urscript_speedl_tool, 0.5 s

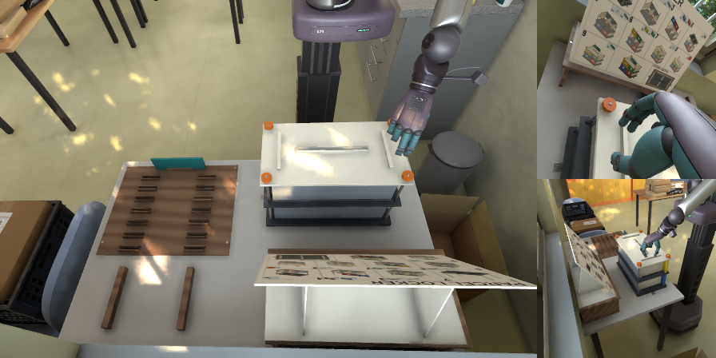R 315 625 534, -1 100 2, -46 1 -89, 36, tips 15 21 124, 24 72 126, 6 72 125, -10 40 66, -22 39 59. Base. Camera 917, -5 82 57, 100 6 0

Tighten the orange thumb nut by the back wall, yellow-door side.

speedl(in_tool([0.026, 0.073, 0.004, 0.00, 0.01, -1.32]), a=5)
rq_move(160)
set_thumb([0.000, 0.000, 0.000])
set_index([0.000, 0.000, 0.000])
set_middle([0.000, 0.000, 0.000])
set_ring([0.000, 0.000, 0.000])
set_little([0.000, 0.000, 0.000])
set_base([0.000, 0.000, 0.000])
